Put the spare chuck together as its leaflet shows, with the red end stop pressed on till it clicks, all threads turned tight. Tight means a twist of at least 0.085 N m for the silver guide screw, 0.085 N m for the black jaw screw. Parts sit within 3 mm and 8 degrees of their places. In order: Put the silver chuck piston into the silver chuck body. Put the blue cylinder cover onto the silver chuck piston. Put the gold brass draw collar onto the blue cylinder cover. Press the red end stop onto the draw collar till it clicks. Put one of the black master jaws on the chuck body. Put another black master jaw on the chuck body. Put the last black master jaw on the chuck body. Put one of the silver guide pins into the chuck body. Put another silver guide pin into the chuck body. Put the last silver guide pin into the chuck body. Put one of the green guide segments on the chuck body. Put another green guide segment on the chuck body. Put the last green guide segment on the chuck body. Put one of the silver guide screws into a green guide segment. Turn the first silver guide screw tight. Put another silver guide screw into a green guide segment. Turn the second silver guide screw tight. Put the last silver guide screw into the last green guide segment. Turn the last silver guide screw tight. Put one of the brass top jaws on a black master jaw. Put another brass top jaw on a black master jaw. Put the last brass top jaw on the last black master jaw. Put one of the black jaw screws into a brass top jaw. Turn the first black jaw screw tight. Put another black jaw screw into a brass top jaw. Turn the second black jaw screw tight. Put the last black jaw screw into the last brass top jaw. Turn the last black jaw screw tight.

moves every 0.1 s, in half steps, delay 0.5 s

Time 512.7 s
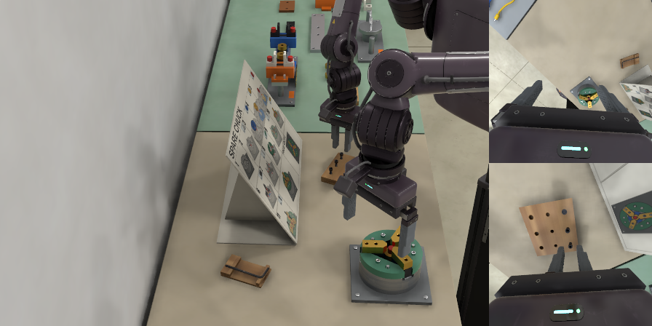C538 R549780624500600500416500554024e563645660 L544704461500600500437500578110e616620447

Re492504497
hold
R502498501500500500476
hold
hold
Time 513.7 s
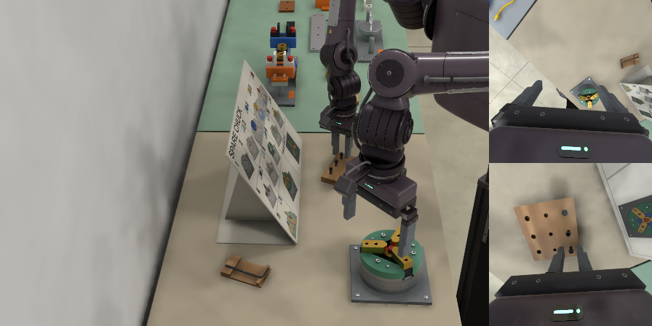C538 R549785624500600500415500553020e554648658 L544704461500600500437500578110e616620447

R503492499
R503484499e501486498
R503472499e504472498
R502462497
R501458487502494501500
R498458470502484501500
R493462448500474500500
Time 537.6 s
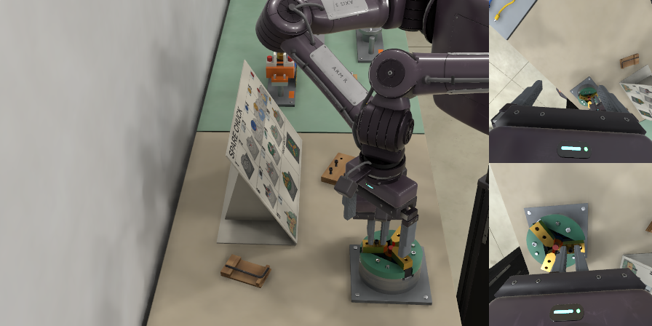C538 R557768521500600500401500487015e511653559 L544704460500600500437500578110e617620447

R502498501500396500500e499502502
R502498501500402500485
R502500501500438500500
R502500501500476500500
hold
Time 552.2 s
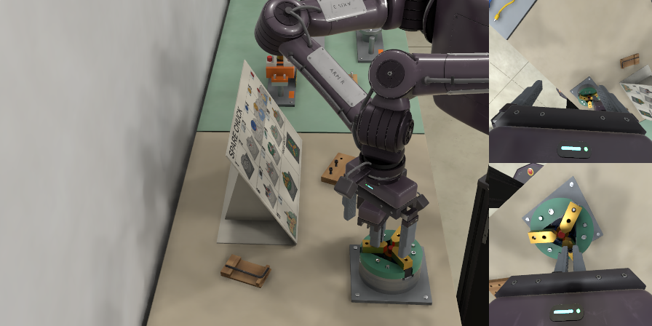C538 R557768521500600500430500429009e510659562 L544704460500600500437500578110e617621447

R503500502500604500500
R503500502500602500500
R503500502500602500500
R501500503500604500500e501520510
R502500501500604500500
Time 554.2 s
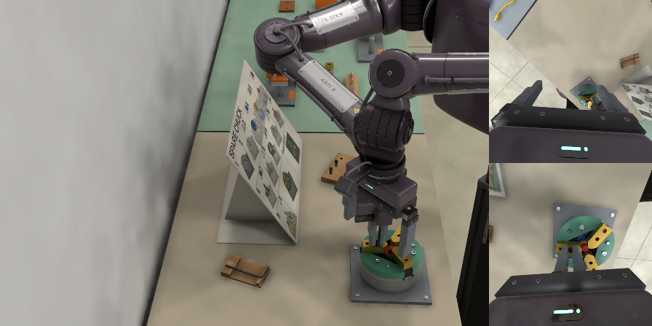C538 R557768522500600500600500491009e508674570 L544704460500600500437500578110e617621447

R502498501500458500500
R502498501500420500500e497482493
R502498501500404500500
R502498501500402500500
R504500500500402500500e499476487
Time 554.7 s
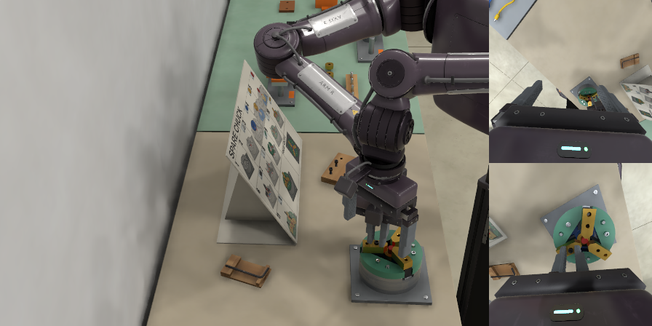C538 R557768522500600500589500455016e509675571 L544704460500600500437500578110e617621447

R503500502500402500500
R502498501500402500500
R502498501498402499500
R502498501498402499500e501474491
R501498503499402502500
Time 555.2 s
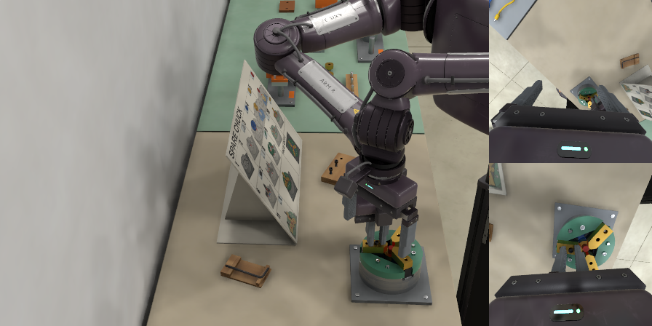C538 R557768522500600500597500522016e508672569 L544704460500600500437500578110e617621447

R502498501499402502500
R503500499500402500500
R502500501500402500500e504474483
R502498501500402500500
R502498501500402500500
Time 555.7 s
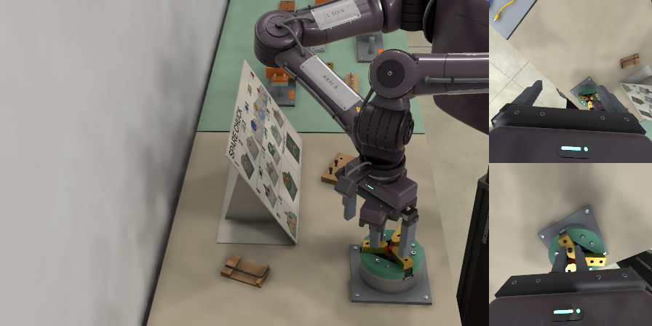C538 R557768522500600500539500592016e509665566 L544704460500600500437500578110e617621447

R502498501500402500500e508474484
R502500501500400500500
R502498501500402500500e505490492
R502498501500402500500
R502498501498402499500e500492500
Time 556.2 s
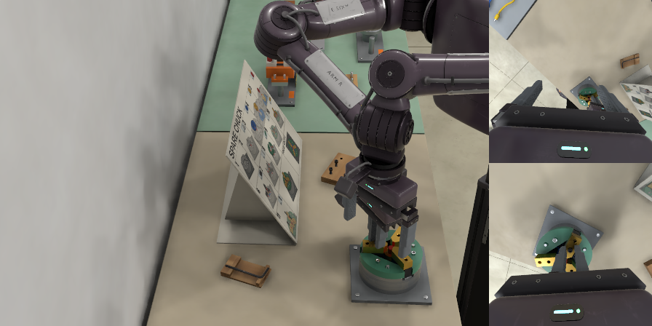C538 R557768521500600500440500580016e510657561 L544704460500600500437500578110e617621447

R502498501498402499500e495506508
R501500503500408500485
R501500503500442500500
R502498501499478502500
hold
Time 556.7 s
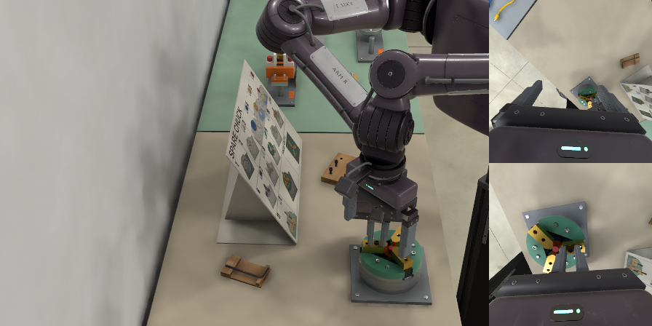C538 R557768521500600500400500496016e512653558 L544704460500600500437500578110e617621447

R503500502500500500500
hold
hold
hold
hold
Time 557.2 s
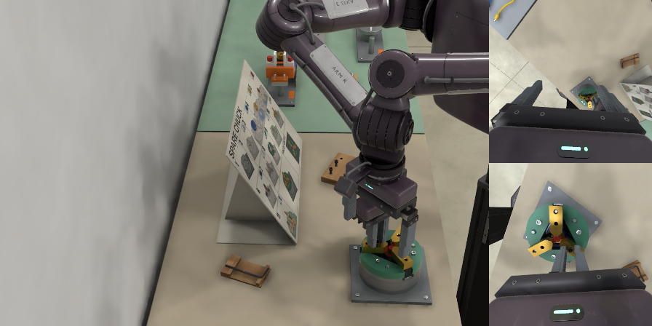C538 R557768522500600500417500445013e512653558 L544704460500600500437500578110e616620447

R502500501500540500500
R502500501500580500500
R502500501500594500500
R502500501500596500500
R501500503500594500500
R501500503500594500500e494518513
R502500501500596500500
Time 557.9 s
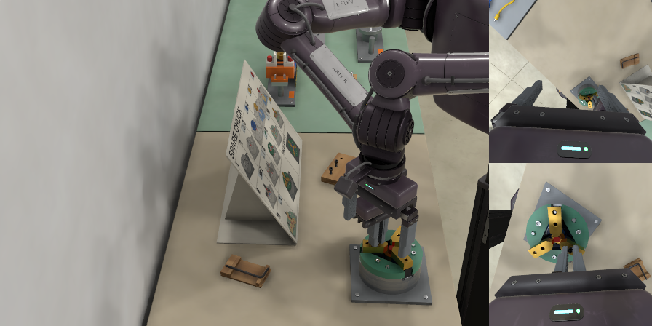C538 R557768522500600500410500456009e511654559 L544704460500600500437500578110e617620447

R500500500500596500500
R499500502500594500500
R499500502500594500500
R499500502500596500500e499516509
R501500503502596501500
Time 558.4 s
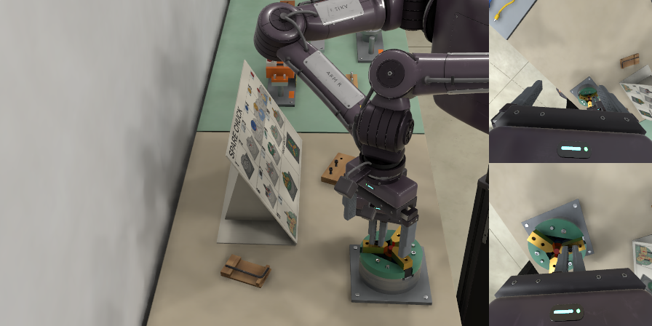C538 R557768522500600500414500551008e509662564 L544704460500600500437500578110e617620447

R501500503500596500500
R501500503500592500500
R502500504500570500500
R503500502500544500500
R503500502500522500500
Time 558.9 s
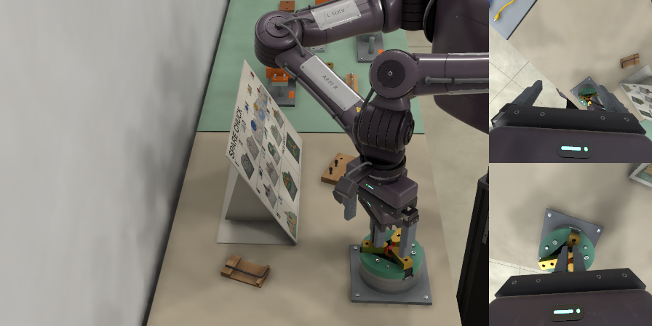C538 R557768521500600500488500599009e508668567 L544704460500600500437500578110e617621447

hold
hold
R502498504500542500500e503504499
R502498504500580500500e502498497
R503500502500570500500e501488491
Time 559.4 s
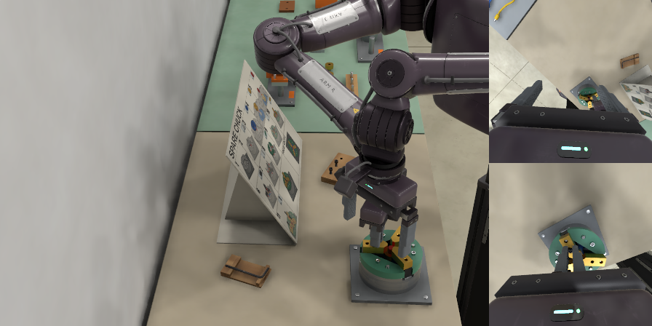C538 R557768521500600500550500587008e508672569 L544704460500600500437500578110e617621447

R503500502500546500500
R503500502500524500500
hold
hold
R502498501500500500510
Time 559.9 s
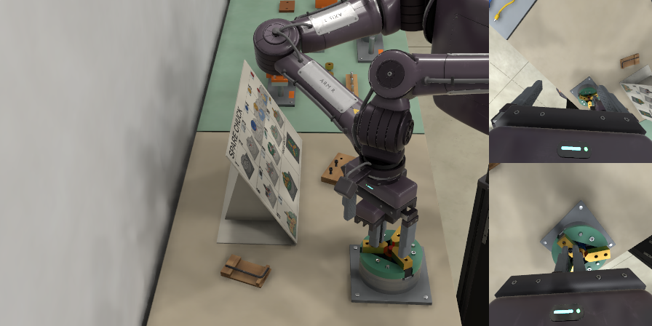C538 R557768522500600500574500567009e508672569 L544704460500600500437500578110e617621447

R502498501500500500507
hold
hold
hold
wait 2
R502494501
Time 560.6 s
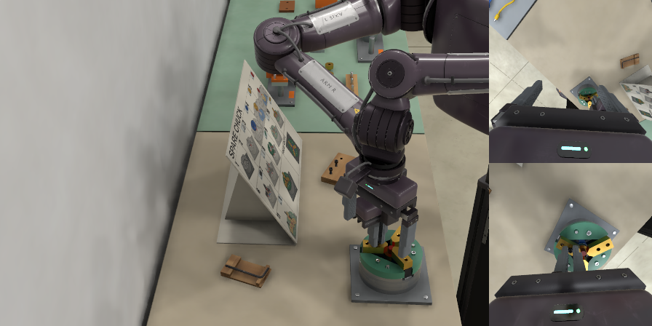C538 R557768521500600500587500550009e508671569 L544704460500600500437500578110e617621447

R501488503
R500480507500496500500
R496476514500492500508
R488478530500480500500
R479484548500468500500
R469496568500456500500
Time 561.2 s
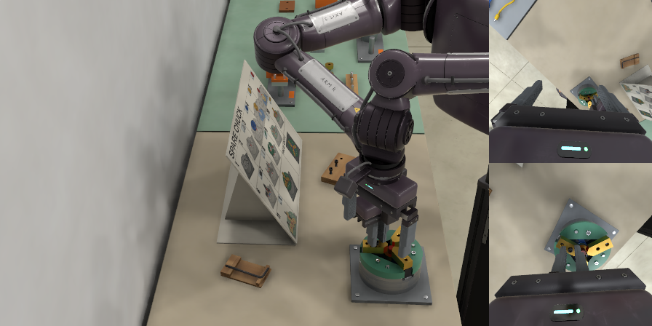C538 R557767522500600500587500550016e508671569 L544704460500600500437500578110e617621447

R462508582500448500500e490484598
R459512590500442500500e496480611
R458512592500440500500
R458512592500440500500
R462512590502440501500e535506631
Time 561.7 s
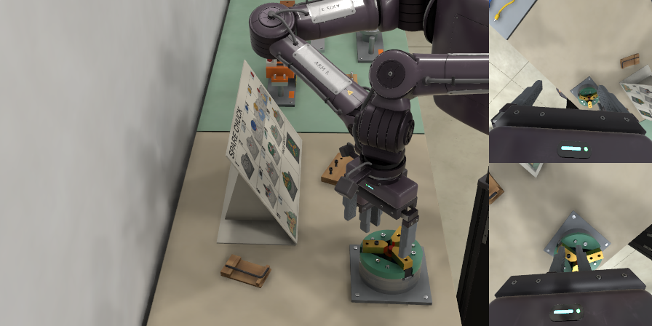C538 R552763532500600500572500570024e505666582 L544704460500600500437500578110e617621447

R471512590501438503500
R479514596499438502500
R491512596500440500500
R505512596502440501500
R513512598502438501500e599488594
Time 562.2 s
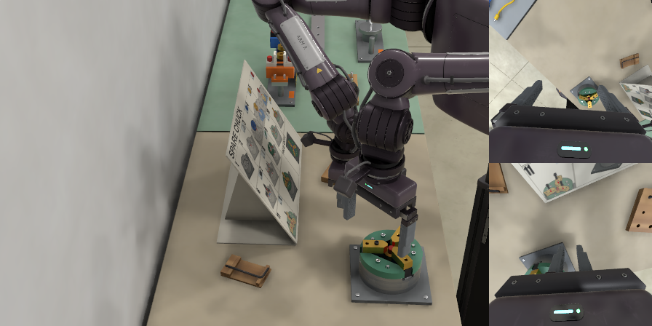C538 R540766557500600500524500597024e510664617 L544704461500600500437500578110e617621447

R516512601500438500500e608470583
R517512599500440500500e608460564
R517512596499440502500e602458548
R516516591499442502500e585460530
R515520581500450500500
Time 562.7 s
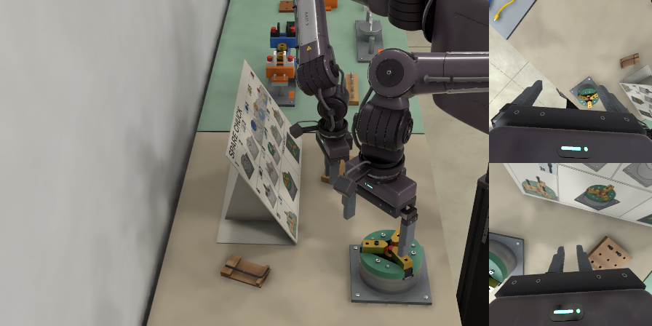C538 R539770584500600500466500594024e535662649 L544704461500600500437500578110e617621447

R512522560500462500500
R507522540500474500500
R505518522502486501500
R505514508
hold
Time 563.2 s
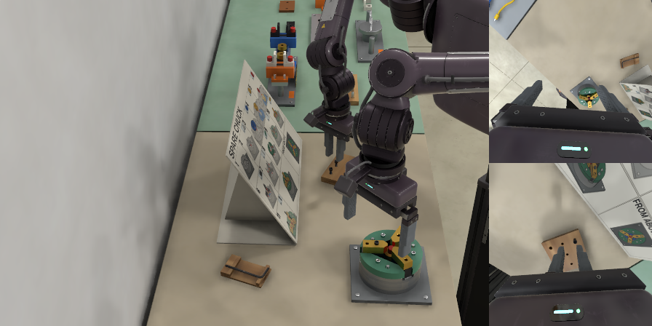C538 R543775610500600500422500563024e561651660 L544704461500600500437500578110e616621447

hold
hold
R503500499
R503500499
hold
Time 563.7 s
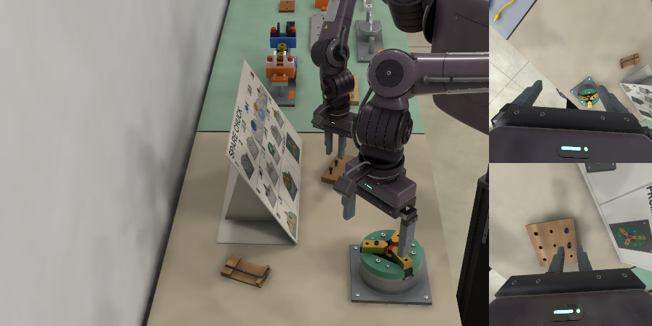C538 R544780616500600500415500553024e560650660 L544704461500600500437500578110e616621447

hold
hold
hold
R504504500e475494494 Le494492498
R506510502e466496490
R504518500e461504487
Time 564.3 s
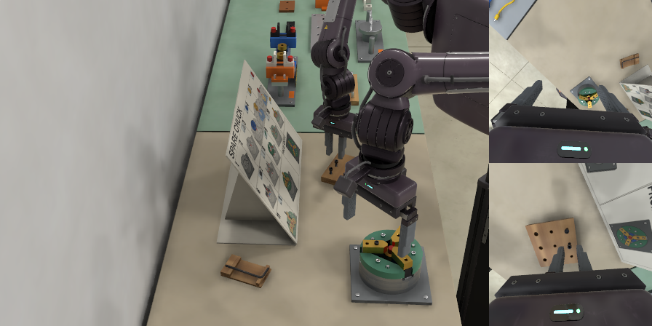C538 R544780616500600500415500553024e560650660 L544704461500600500437500578110e616621447

R504524500e458506485
R504518500e462504485
R506512499e474506488
hold
hold
hold
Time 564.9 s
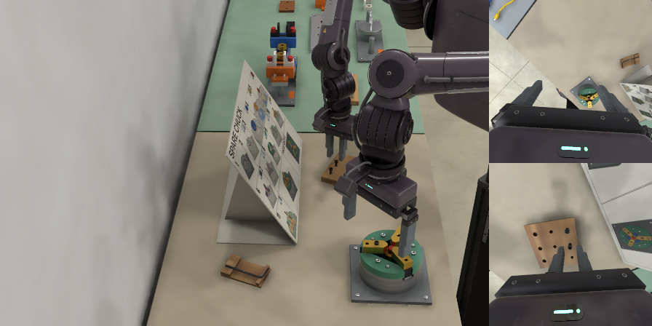C538 R545783616500600501415500553024e551650657 L544704461500600500437500578110e616620447

R502500501500498500477
R502500501
hold
hold
hold
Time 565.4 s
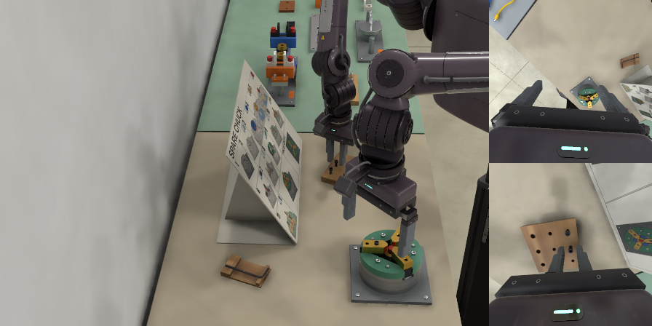C538 R545785616500600500415500553024e548651656 L544704461500600500437500578110e616620447

hold
hold
hold
hold
hold
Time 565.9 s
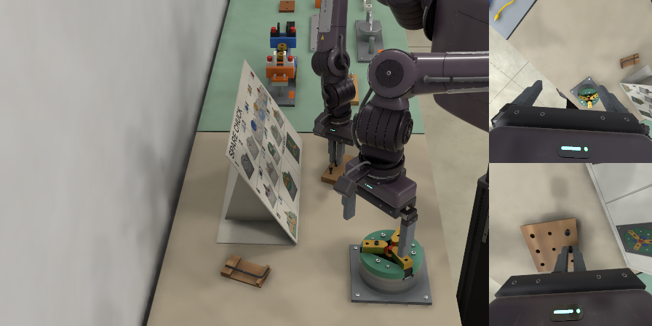C538 R545786616500600500415500552009e548651656 L544704461500600500437500578110e616620447

R504498498
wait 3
R503492499
R503484499e504490500
R503472499e511478502
R504462498e520472506
R502456485500492500500
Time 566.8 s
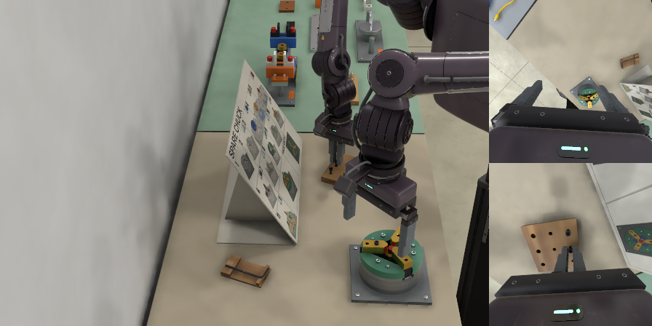C538 R545785616500600500415500552009e548651656 L544704461500600500437500578110e616620447

R502456468499482502500
R501462446500470500500
R501468425500458500500
R500474407500450500500
R501478398500446500500
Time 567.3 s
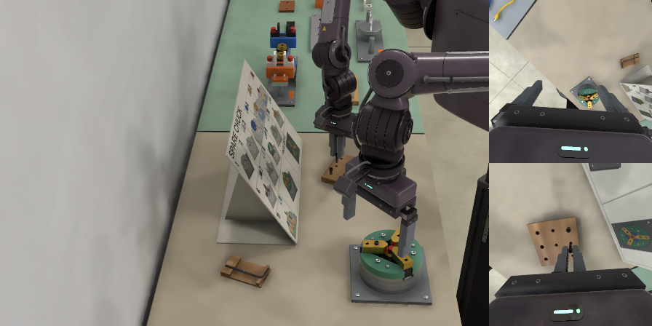C538 R545778615500600500414500552009e552646657 L544704461500600500437500578110e616620447

R501480394500444500500
R503480395500444500500
R508478398500444500500
R516478401502444501500e410566395
R530480405502444501500e415554377
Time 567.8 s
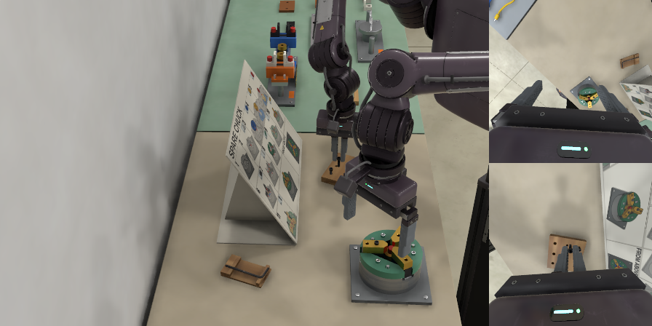C538 R544769593500600500401500511009e542652653 L544704461500600500437500578110e616620447

R544480409500444500500e429540362
R557478411500442500500e438522344
R563478412500442500500e452498327
R564478415500444500500e472472321
R563480417500444500500e495456326
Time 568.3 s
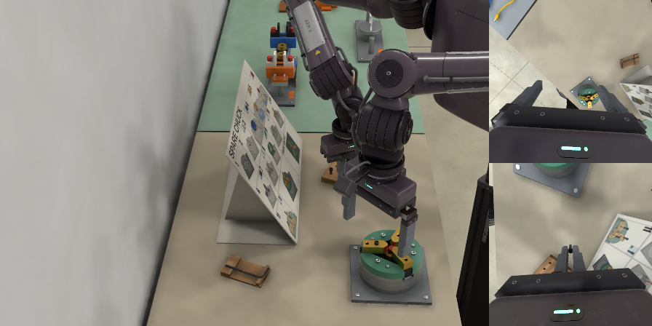C538 R547763565500600500409500458009e517670628 L544704461500600500437500578110e616620447

R559486422500448500500e514450345
R553494432500454500500e523454375
R541504450501466498500e525478416
R527512470499478497500e517500459
R513516487498490499500
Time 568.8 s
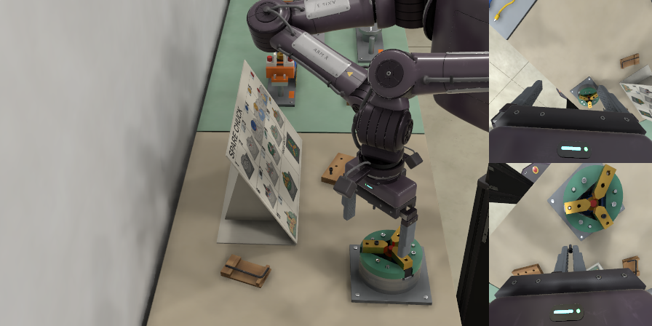C538 R560758542500600500441500419009e506671590 L544704460500600500437500578110e616620447

R504514498
R502508501
hold
hold
R502498501500498500500
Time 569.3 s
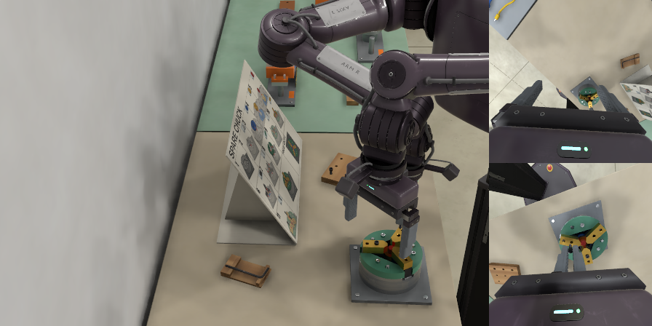C538 R570759527500600500470500404009e511662560 L544704460500600500437500578110e616620447

hold
hold
hold
hold
hold
hold
